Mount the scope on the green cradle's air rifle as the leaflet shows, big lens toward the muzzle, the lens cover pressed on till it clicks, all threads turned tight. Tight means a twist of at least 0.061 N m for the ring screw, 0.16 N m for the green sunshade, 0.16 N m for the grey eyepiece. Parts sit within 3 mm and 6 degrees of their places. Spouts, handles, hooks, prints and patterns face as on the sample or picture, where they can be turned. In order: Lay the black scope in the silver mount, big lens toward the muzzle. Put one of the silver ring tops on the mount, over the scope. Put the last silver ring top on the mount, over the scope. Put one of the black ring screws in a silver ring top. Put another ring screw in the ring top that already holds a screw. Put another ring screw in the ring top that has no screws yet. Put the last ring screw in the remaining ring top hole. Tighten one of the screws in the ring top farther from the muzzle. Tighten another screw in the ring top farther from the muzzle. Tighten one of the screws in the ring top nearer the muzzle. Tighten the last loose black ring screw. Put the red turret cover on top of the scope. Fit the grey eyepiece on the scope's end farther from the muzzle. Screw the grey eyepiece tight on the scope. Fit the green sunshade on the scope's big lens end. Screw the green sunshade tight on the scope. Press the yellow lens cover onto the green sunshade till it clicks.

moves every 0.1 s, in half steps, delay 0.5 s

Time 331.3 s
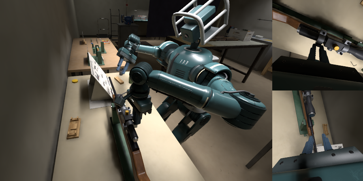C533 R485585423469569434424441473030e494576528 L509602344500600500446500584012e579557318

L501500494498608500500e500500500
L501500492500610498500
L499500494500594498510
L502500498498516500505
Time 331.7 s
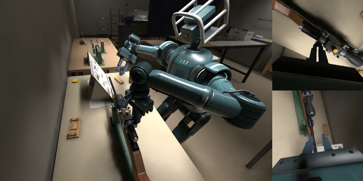C533 R485585423469569434424441473030e494576528 L509602344500600500450500587007e580557318

L502500502500434500500
L499502506500398500500
L497500509500392500500
L497498507500390502500e499486504
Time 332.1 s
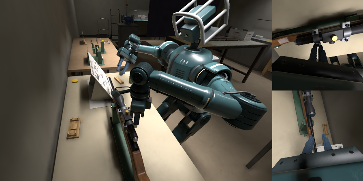C533 R485585423469569434424441473030e494576528 L510602343501600500529499596007e579558318

L499500504500404502488
L500500502500482500500
L504500497500566498500
L503500493500604498500
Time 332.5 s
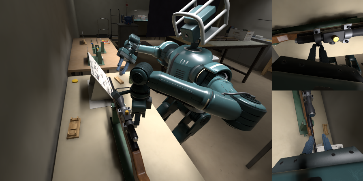C533 R485585423470569434424441473030e494576528 L510602343501600500483500599012e579558318

L501500494500610500500
L501500492500610500500e504504497
L499500494500594500510e502498500
L500500498500516500506
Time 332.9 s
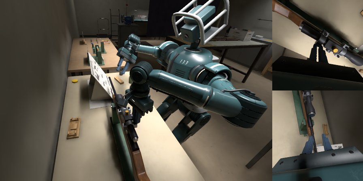C533 R485585423469569434424441473030e494576528 L509602344500600500450500587006e579557318

L500500502500434500500
L499502504500398500500
L499500508500390500500
L499500508500390500500
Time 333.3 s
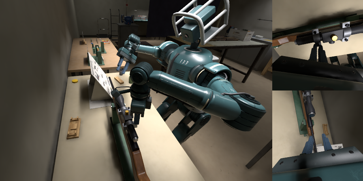C533 R485585423469569434424441473030e494576528 L510602343500600500529500596006e580558318

L497500505500406500488e500490502
L498500500500484500500
L501500496500566500500
L503500493500602500500
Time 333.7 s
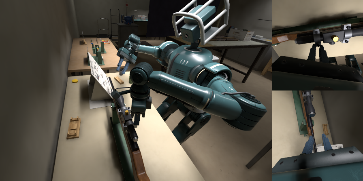C533 R485585423470569434424441473030e494576528 L510602343500600500483500599012e580558318

L501500494498608500500e504506497
L499500492498608500500
L499500494500594500510
L500500498500516500506
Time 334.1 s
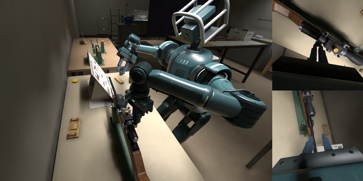C533 R485585423469569434424441473030e494576528 L510602344500600500450500587007e579557318

L500500502500434500500e502490502
L499502504500398500500
L499500508500390500500
L499500506500392500500
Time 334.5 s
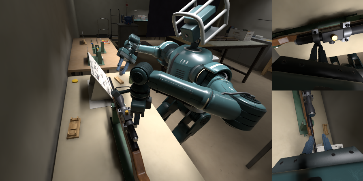C533 R485585423469569434424441473030e494576528 L510602343500600500529500596006e580559318

L497500505500406502488
L498500500500482500500
L501500496500566500500e502500500
L503500493500602500500
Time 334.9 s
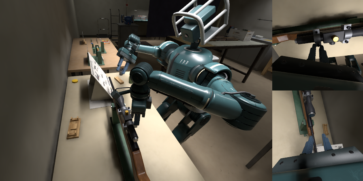C533 R485585423469569434424441473030e494576528 L510602343500600500483500598012e579557318

L503500493500608500500
L501500492498608498500
L499500494498594498510
L500500498500518500506e502496500
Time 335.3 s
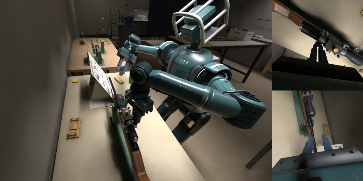C533 R485585423469569434424441473030e494576528 L509602344500600500450500587006e579557318

L500500502500434502500
L501502504500396500500
L499502508500392500500
L497500509500392500500e499488504
